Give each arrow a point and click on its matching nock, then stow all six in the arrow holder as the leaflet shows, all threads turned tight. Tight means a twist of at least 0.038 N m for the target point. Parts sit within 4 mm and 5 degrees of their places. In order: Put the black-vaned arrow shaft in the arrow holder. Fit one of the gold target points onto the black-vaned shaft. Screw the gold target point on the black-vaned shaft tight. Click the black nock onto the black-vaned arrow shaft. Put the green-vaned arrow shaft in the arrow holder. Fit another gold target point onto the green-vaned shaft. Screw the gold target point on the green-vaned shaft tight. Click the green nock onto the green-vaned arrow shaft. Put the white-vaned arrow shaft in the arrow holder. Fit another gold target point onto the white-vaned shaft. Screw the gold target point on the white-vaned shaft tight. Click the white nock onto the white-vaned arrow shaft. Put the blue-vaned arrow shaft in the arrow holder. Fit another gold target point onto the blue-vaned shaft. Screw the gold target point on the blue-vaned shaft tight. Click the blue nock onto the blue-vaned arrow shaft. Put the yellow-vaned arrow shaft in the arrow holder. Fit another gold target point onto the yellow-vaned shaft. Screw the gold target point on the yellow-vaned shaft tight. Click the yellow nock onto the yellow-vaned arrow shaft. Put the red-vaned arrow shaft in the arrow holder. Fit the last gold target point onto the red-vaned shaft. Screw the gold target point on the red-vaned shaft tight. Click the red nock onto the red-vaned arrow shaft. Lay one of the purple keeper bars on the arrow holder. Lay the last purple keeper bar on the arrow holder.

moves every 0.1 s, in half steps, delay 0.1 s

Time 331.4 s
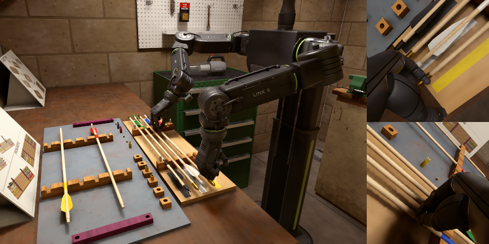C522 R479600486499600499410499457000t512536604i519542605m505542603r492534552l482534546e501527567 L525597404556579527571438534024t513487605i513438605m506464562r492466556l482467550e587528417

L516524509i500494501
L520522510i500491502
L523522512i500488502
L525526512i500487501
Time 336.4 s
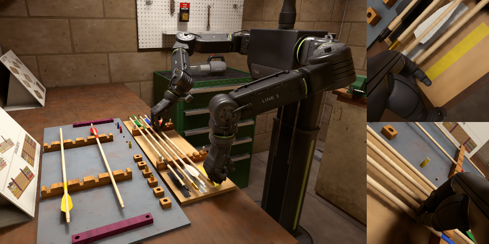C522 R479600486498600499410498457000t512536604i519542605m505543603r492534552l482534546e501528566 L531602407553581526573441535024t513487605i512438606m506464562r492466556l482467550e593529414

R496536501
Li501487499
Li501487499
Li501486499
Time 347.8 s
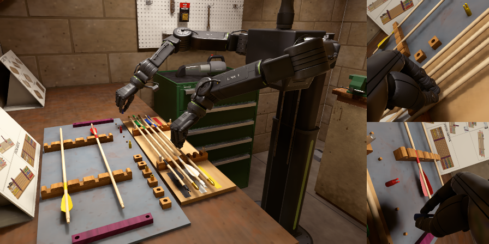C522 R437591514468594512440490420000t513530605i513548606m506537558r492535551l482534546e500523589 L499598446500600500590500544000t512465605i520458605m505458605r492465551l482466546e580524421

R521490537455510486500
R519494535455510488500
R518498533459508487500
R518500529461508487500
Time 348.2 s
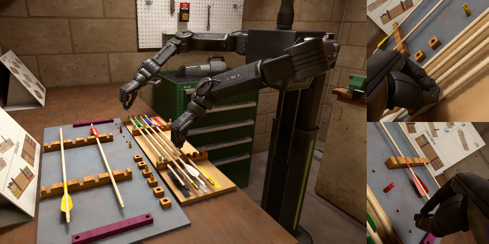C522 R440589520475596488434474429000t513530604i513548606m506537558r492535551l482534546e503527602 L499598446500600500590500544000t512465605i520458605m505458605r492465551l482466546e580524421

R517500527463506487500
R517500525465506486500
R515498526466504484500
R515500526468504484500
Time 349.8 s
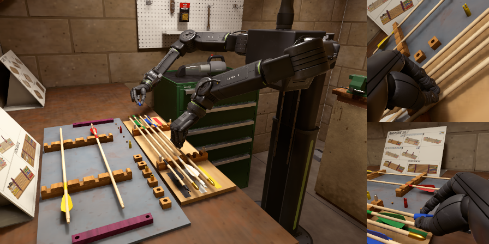C522 R451590537518561423415471457000t514530605i513548606m506537557r492535551l482534546e510528618 L498598446500600500590500544000t512465605i520458605m505458605r492465551l482466546e580524421

R521530527481502487500e510540512
R521540525484502491500e510544508
R514546512489502494500e501544494
R508542499e495538485
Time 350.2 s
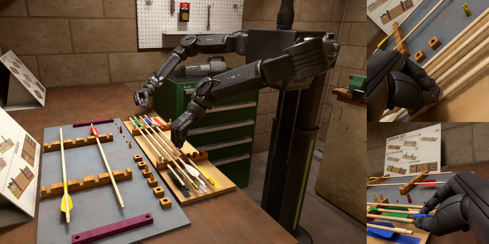C522 R455594541523551417412474460000t514530605i513548606m506537557r492535551l482534546e512534621 L499598446500600500590500544000t512465605i520458605m505458605r492465551l482466546e580524421

R505528493
hold
hold
Rt500507498
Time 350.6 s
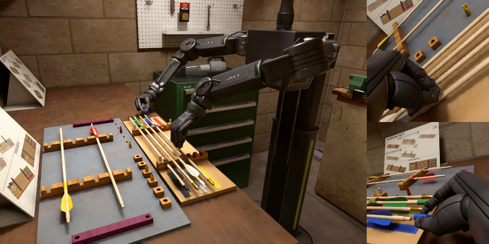C522 R455600541523548416412474461000t514530605i513548606m506537557r492535551l482534546e511539619 L498598446500600500590500544000t512465605i520458605m505458605r492465551l482466546e580524421

hold
hold
hold
R502498498
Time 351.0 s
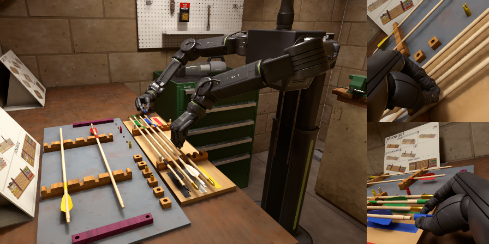C522 R455600541523549416412474461000t513530605i513548606m506537557r492535551l482534546e511539619 L499598446500600500590500544000t512465605i520458605m505458605r492465551l482466546e580524421

hold
R502498498
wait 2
L502502500
L502512498
L502522498
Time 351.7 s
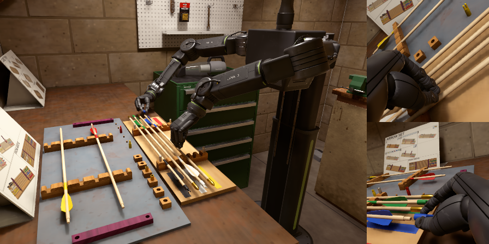C522 R455600540523549416412474461000t513530605i513548606m506537557r492535551l482534546e511539619 L498598446500600500590500544000t512465605i520458605m505458605r492465551l482466546e580524421

L502524498
L502520500
L504522499t501491496i499505498m500503499
R502498498 L504524499t502484493i498508497m500505498l500500499
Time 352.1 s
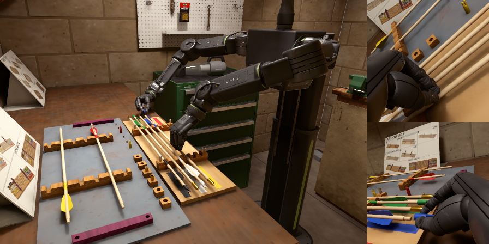C522 R455600541523549416412474461000t513530605i513548606m506537557r492535551l482534546e511539619 L498600446500600499590501544000t512465605i520458605m505460603r492465551l482466546e580526421

L504526499t502481491i497509496m499507497r500499498l500499498
L504528499t502487495m500504500
L504530497t501493498i499506498m501501501
Lr500501501l501500501
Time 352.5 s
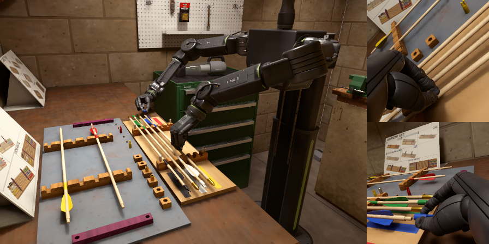C522 R456600541523548416412474461000t513530605i513548606m506537557r492535551l482534546e511539619 L498601446499600499590501544000t512464604i519459605m504463602r492464549l482465545e579526421

hold
hold
R499506492
R498512490 L504530499
R500514488 L504532499m500498502r500500501l500501501
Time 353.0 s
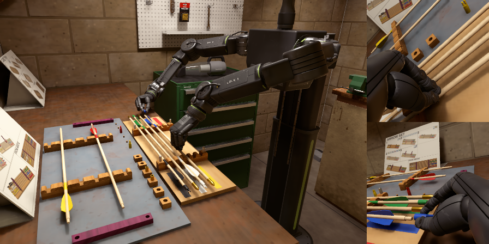C522 R456600541523549416412474461000t513530605i513548606m506537557r492535551l482534546e511539618 L498601446499600499590501544000t513466604i521460605m505463602r492465550l482466546e579527421

R500512488
R499508492
hold
R497502496
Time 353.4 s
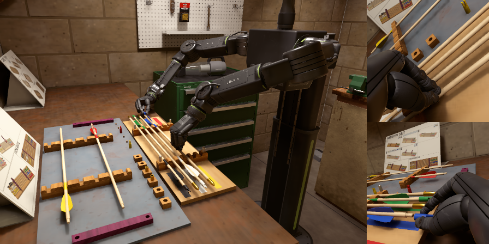C522 R456602539523548416412474461000t513530605i513548606m506537557r492535551l482534546e510541617 L498601446499600499590501544000t513466604i521460605m505463602r492466551l482467546e579527421

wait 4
R495502495
hold
hold
hold
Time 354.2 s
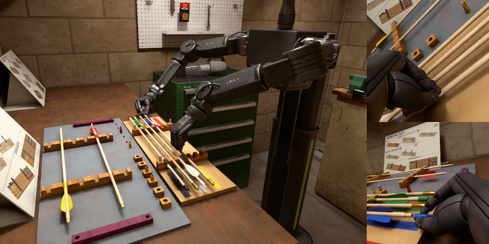C522 R455602539523548416412474461000t513530605i513548606m506537557r492535551l482534546e510541616 L498601446499600499590501544000t513466604i521460605m505463602r492466551l482467546e579527421

R499502494498500498500
hold
R497502493495498497500
hold
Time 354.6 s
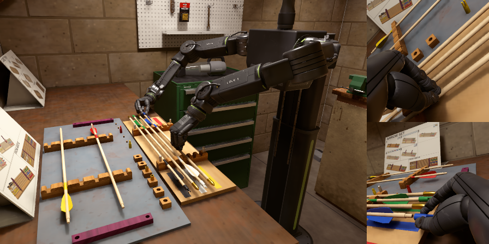C522 R455602538523547415412474461000t513530605i513548606m506537557r492535551l482534546e510541616 L498601446499600499590501544000t513466604i521460605m505463602r492466551l482467546e579527421

R499502492
hold
R500502492
R500502492
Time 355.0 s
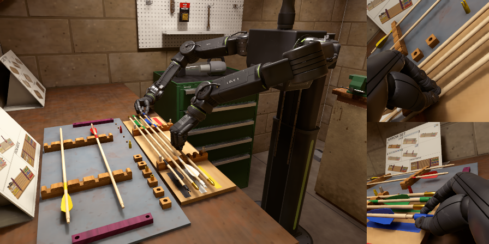C522 R455602538524546415412474461000t513530605i513548606m506537557r492535551l482534546e510542615 L498601446499600499590501544000t513466604i521460605m505463602r492466551l482467546e579527422

R500504490
R498504490
R498504490
R498504490
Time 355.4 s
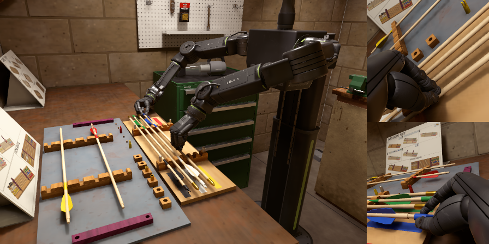C522 R455603537524546415412474461000t513530605i513548606m506537557r492535551l482534546e509542614 L498601446499600499590501544000t513466604i521460605m505463602r492466551l482467546e579527421

R498502490
R498502490
R500502492
R500502492
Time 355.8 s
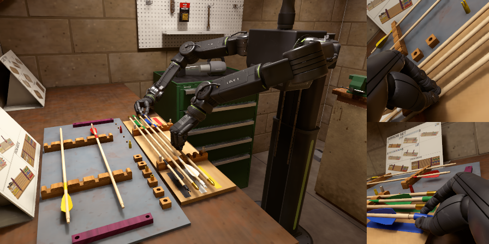C522 R455603536524546415412474461000t513530605i513548606m506537557r492535551l482534546e509543614 L498601446499600499590501544000t513466604i521460605m505463602r492466551l482467546e579527421

hold
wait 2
R501500494
R502500491t500508498
R502500489i501493498m500500499
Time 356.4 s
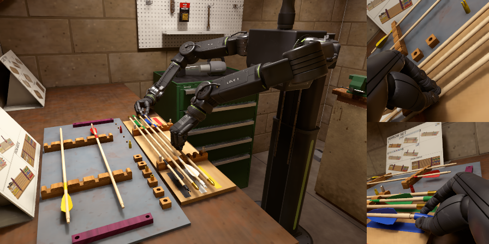C522 R456603535524546415412474461000t513530605i513548606m506537557r492535551l482534546e509543614 L498601446499600499590501544000t513466604i521460605m505463602r492466551l482467546e579527421

R502502489t501509497i501492497r500500499l500500499
Rt502510497i502491497m500500498r500501498
Rt501507498i501493498
R500502492t500502500i500498500m499500500r500500501
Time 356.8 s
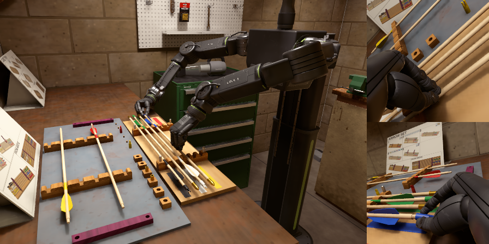C522 R456603535524546415412474461000t512530605i513548606m506537556r492535550l482534545e509543614 L498601446499600499590501544000t513466604i521460605m505463602r492466551l482467546e579527421

Rt500499500i500501500m500500501l500500501
R500502492t500499500i500501500
Rt501498500i500502500
Rt501498500i500503500
